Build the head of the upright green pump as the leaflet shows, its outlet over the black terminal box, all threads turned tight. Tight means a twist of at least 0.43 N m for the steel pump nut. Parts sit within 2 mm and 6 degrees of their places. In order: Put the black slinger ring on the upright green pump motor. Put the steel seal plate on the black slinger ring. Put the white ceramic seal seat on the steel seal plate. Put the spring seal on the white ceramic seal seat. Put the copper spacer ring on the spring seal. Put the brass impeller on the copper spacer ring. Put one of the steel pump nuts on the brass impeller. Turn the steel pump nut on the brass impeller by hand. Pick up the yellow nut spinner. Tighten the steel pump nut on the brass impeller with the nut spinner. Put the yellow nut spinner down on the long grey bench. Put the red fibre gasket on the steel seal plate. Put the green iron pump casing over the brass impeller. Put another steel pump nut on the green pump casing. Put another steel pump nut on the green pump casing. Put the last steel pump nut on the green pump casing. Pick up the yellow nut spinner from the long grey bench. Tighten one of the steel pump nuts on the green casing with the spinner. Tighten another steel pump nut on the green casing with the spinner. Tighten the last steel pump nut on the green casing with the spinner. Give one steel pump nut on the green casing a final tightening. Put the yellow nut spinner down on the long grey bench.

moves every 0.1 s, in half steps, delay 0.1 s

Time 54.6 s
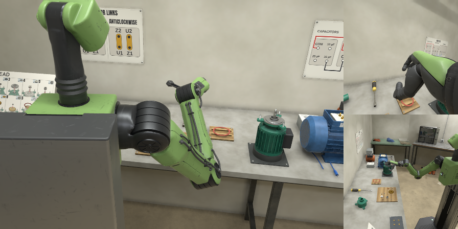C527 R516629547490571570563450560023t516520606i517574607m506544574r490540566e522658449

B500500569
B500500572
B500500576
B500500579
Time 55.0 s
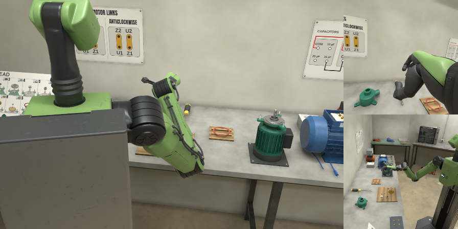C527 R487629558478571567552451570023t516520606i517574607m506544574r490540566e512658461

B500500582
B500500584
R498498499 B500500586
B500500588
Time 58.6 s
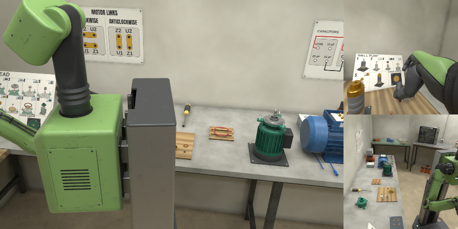C527 R303629461431571489439450562023t516520606i517574607m506544574r490540566e403658471

B432500499
B432500499
B433500499
B438500500
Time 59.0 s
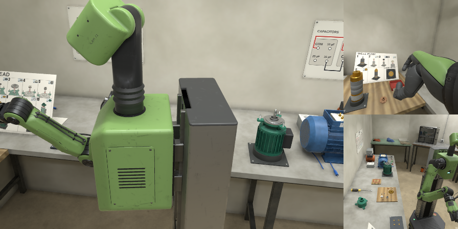C527 R332629463430571489440450562023t516520606i517574607m506544574r490540566e432658473

B444500500
B452500500
B461500499
B472500499
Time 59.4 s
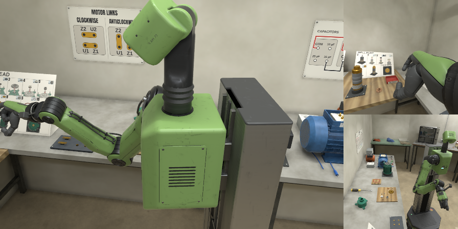C527 R357628465430571489440450562023t516520606i517574607m506544574r490540566e456658474

B484500500
B494500499
B500500494
B501500485
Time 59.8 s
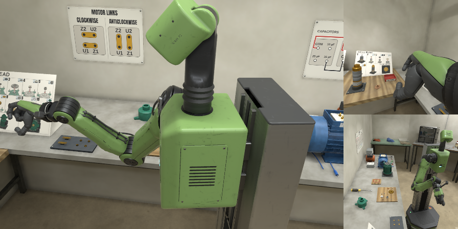C527 R365628466430571489440450562023t516520606i517574607m506544574r490540566e464658475

B500500476
R504498501 B500500467
R504498501 B500500458
R501500503500500500500 B500500450
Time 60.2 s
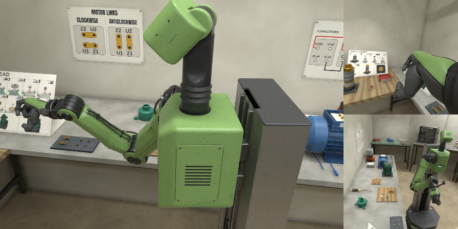C527 R370629478430571495445450567023t516520606i517574607m506544574r490540566e472658480

B500500444
B500500437
B500500431
B500500426
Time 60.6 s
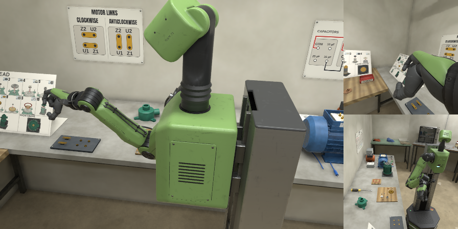C527 R384629499430571505455450574023t516520606i517574607m506544574r490540566e483658486

B500500422
R502500501 B500500419
B500500416
B500500415
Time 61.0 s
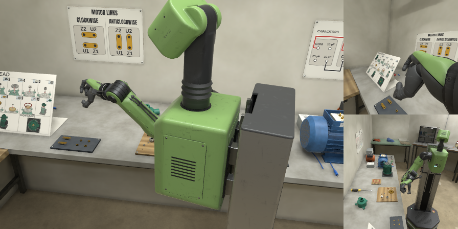C527 R415629531433571523475450583023t516520606i517574607m506544574r490540566e511658494

R500500500500500500500 B500500413
B500500414
B500500416
B500500418
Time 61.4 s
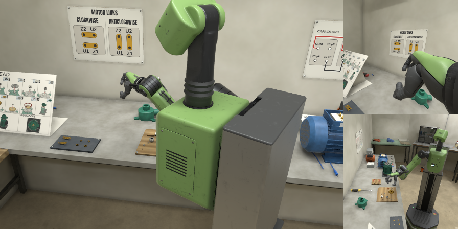C527 R448629551440571537494450587023t516520606i517574607m506544574r490540566e530658494

B500500422
B500500426
B500500431
B500500437
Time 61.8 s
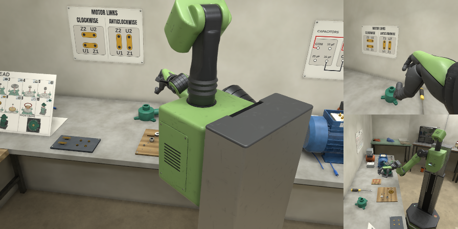C527 R490629565451571551516450585023t516520606i517574607m506544574r490540566e558658488

R498498499 B500500444
B500500451
B500500459
B500500467
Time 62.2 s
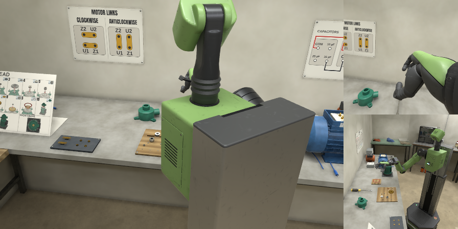C527 R515629568459571557528450582023t516520606i517574607m506544574r490540566e568658483

B500500476
R498500499 B500500485
R496500500
R496500500500500500500
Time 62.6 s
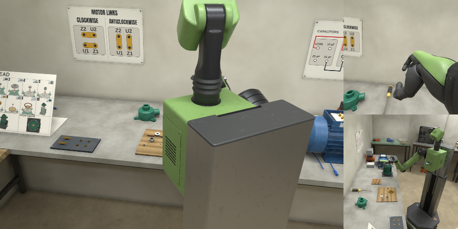C527 R528629568463571560534450580023t516520606i517574607m506544574r490540566e575658480

hold
hold
hold
R489520506494500500500
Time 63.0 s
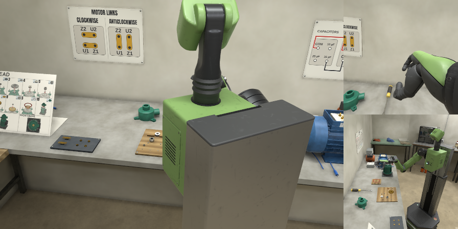C527 R528629568463571560534450580023t516520606i517574607m506544574r490540566e575658480

R476542512485498499500
R459562517477496498500
R451570516474494496500
R443574510472492496500
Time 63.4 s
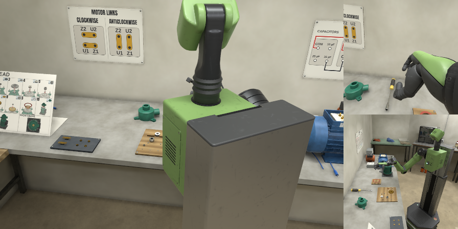C527 R522639571463578551532460586023t516520606i517574607m506544574r490540566e568660480

R435572503471490497500
R429570494474488496500
R426564491475486497500
R422560485475484497500
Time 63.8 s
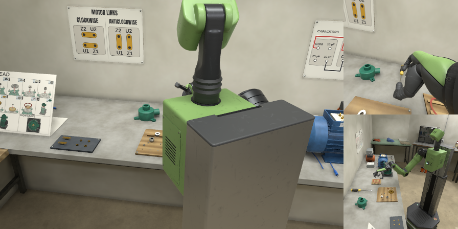C527 R508654570462587531524477594023t516520606i517574607m506544574r490540566e553662480

R420556480475482497500
R420552474478482496500
R421552472480482497500
R435556475484484498500
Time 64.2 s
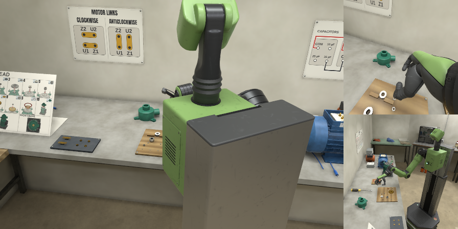C527 R492666565462592511512493599023t516520606i517574607m506544574r490540566e539661478

R452564480488488498500
R476562489
R493552495498498499500
R499530497
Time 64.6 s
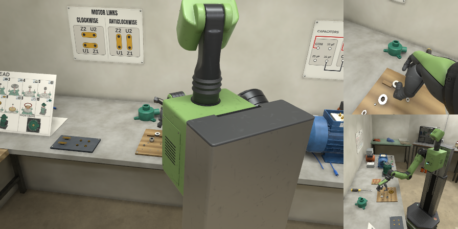C527 R484679561463593502504500600023t516520606i517574607m506544574r490540566e533662475

hold
R500500500
hold
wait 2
R494520504500498500500
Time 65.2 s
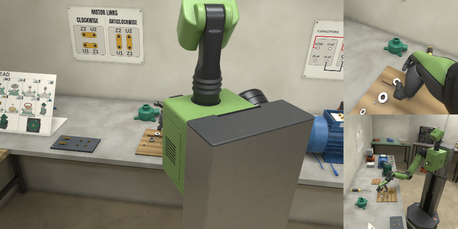C527 R484681561463593501504500600023t516520606i517574607m506544574r490540566e533663474

R489540506
R488550504
R492544503
R497536501
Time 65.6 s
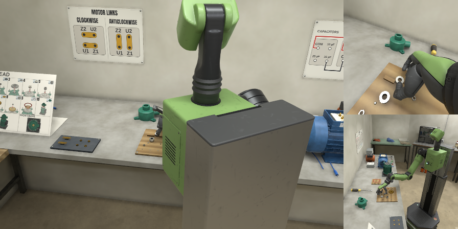C527 R482690562463593501503500600023t516520606i517574607m506544574r490540566e533663473

R500526500
R500514500
R500504500
hold
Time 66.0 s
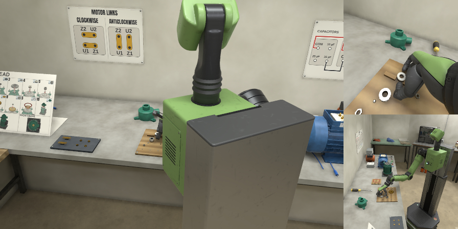C527 R482693562462593501503500600023t516520606i517574607m506544574r490540566e533664472

hold
Rt500505500i500496500
hold
Ri500496500
Rt501502500i501496500
Ri501496500
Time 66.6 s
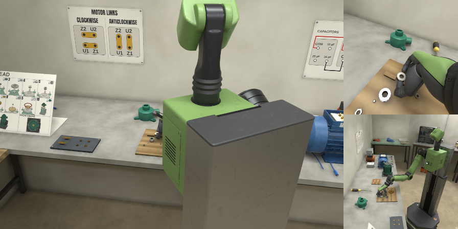C527 R482693562462593501503500600017t516525606i517569607m506544574r490540566e533664472

Rt500502500i500496500
Rt500503500i500496501
Rt500503500i500496501
Rt501503500i500501500
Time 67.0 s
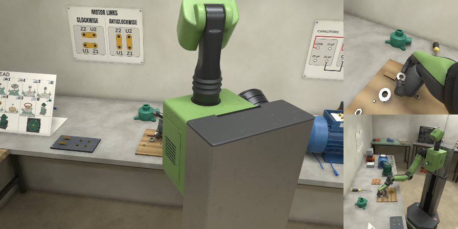C527 R482693562462593501503500600012t517528606i517565608m506544574r490540566e533664472

Rt500500499i500499499
Rt500502499i501495498m500500499r500500499
Rt500505498i501492497m500500497r500500497
Rt500507498i501492497
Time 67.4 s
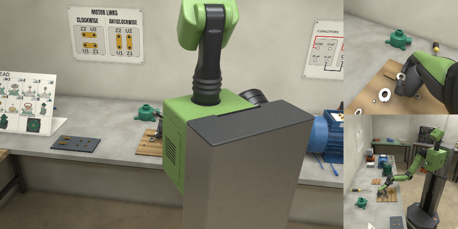C527 R482693562462593501503500600011t517528606i518564608m506544573r490540565e533664472

Rt501508497i502491497m500500497r500500497
Rm500500497r500500497
Rt501507497m500500497
Ri501491496m500500497r500500497
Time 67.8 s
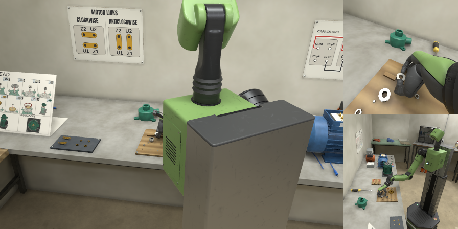C527 R482693562462593501503500600011t517528607i518564608m506544569r490540561e533664472

R498498499m500500497
R498490499m500500497r500501497
R497480501m500500497
R498468499
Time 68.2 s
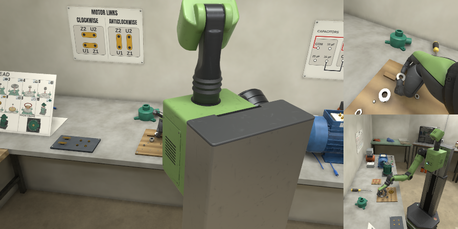C527 R482692562462593501503501600011t517528607i518564608m506544565r490541558e533664473

R500462500i501492497m500501498r500501499
R504458501502500501500t500504498i501495498
R510454502506502502500t500503498i501497498m500501500r500502499
R521448502510504502500m500500501r500501500
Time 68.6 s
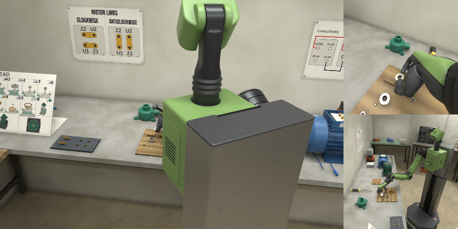C527 R482684562462593502503499600010t518529607i518563608m506545563r490542557e533663474

R532444501516504504500r500500501
R537440499519506505500i500496498m500500501
R542434497523506507500
R544428491527506508500
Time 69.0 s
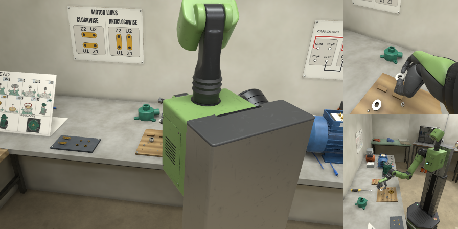C527 R489672563459590514507488599010t518529606i518564608m506545564r490542557e537664473

R546422481529506509500
R543418471529504509500t499502499i501495498
R541416464529502509500t499503499i501494498
R538416457529502509500t499504498m500500499r500501499
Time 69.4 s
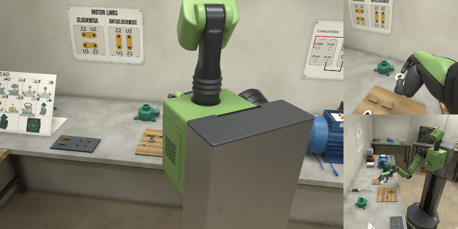C527 R498655559455582534512468594010t518529606i518564608m506545564r490542557e546668469

R532420455527500508500i501493497
R526430454525498507500t500506497i501492496
R515452465518498505500t500507497m500500499r500500499
R505478481
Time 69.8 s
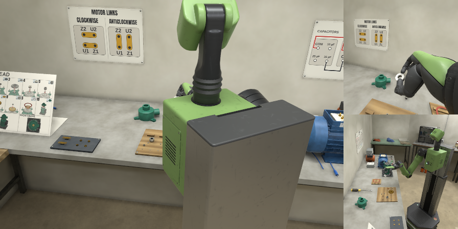C527 R504639550450572549515451586010t517529607i518564608m506545564r490543556e555670466

Rt500506497i501493497
Rt500503498i501495498
Rt500502498i501496498m500500501r500500501
R500500500
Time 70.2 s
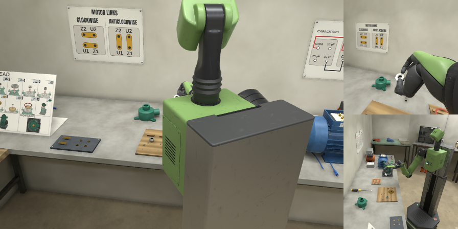C527 R504637549450571550515450586010t517529607i518564608m506545563r490543556e557671465

Rm500500502 B500500499
Rr500499501 B500500490
B500500475
R502500501 B500500457
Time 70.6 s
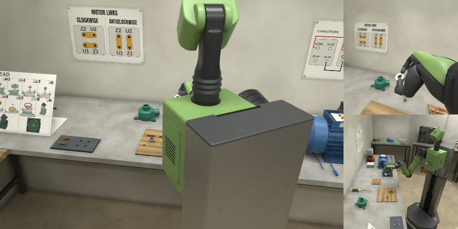C527 R507638550451571550516450585010t518529606i518564608m506545565r490542557e557671465

R504500500 B500500443
B500500434
R503500499 B500500431
B500500434
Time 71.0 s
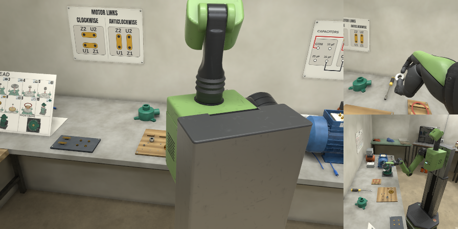C527 R534638550460571558530450581010t518529606i518564608m506545565r490542557e568671459

B500500441
B500500453
B500500469
R497500501 B500500485
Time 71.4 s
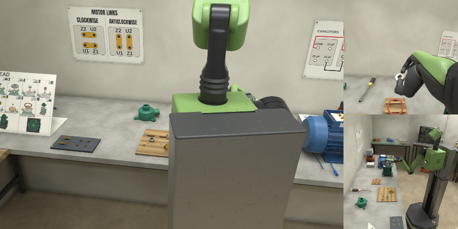C527 R559638546470571564543450575010t518529606i518564608m506545565r490542557e579671450

B496500488
R497498501 B489500476
B481501457
R503496493 B476501442
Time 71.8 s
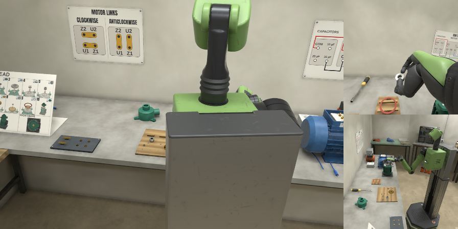C527 R567638542474571565547451573010t518529606i518564608m506545565r490542557e581671445

R505498493 B473502435
B473502435
B475501441
B480501454
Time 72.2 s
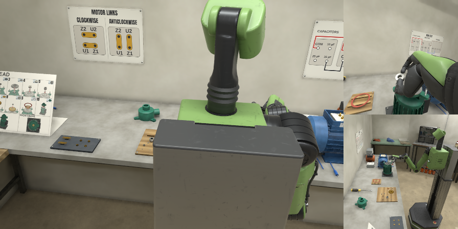C527 R594638519486571569560450563010t518529606i518564608m506545565r490542557e590671423

B487501469
R499500504
R497502507i501495498
hold
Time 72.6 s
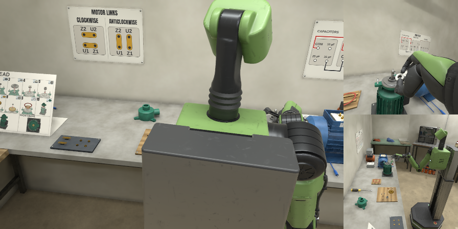C527 R604637509491571570564450558010t518529606i518564608m506545565r490542557e593671410

R499500502t499502499
hold
hold
hold
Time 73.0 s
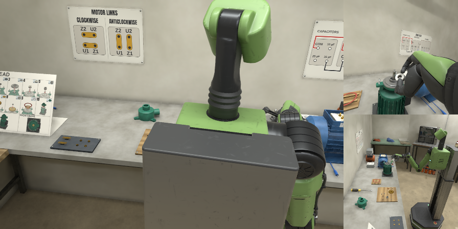C527 R603637509491571570564450559010t517529607i518564608m506545565r490542557e592671411

R502500505497500501500
R514498520490504505500
R526496538479508509500
R530492550473510513500
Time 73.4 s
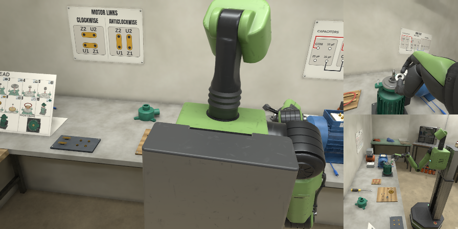C527 R605637512491574567566455559010t517529607i518564608m506545565r490542557e593669414

R530486550471510515500
R525476542469510514500
R521468534468510516500t500503498i501494497m500500499
R515460527470508516500t500504498r500501499
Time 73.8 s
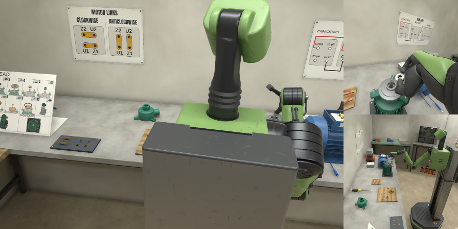C527 R610634521487586550574475562010t517529607i518564608m506545565r490542557e594659432

R509458521470508516500t500503498m500500498
R502474511473506513500t500502498i500496498m500500499
R500500506479504511500m500500501
R499528502489502506500r500499501
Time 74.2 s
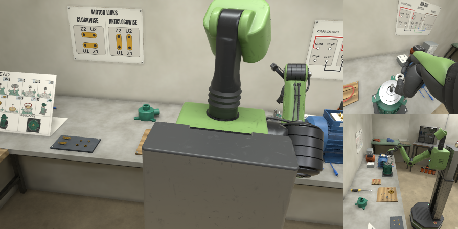C527 R611628524479592533579496561010t517529607i518564608m506545563r490543556e595644447

R500542500
R501532498
R501512498500500500500
hold
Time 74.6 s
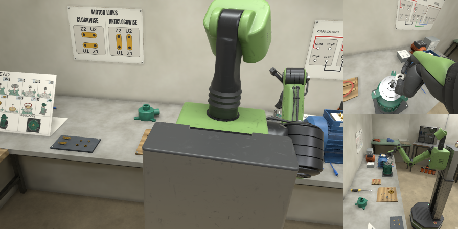C527 R611635524477593530579500561010t517529606i518564608m506545565r490542557e595645446

R500500500
R500500500502502501500
R497500503509508505500
R492500503517514511500
R490500503522518515500
